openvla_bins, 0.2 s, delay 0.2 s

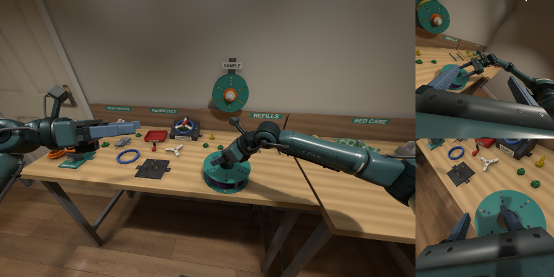R 45 70 568, -57 38 73, 58 -43 69, 67. L -179 -27 358, 94 -12 32, 33 15 -93, 110. Base. Camera 1320, 0 -84 -54

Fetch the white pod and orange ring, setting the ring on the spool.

128 128 128 128 130 129 156 128 128 128 128 128 128 255 130 132 128
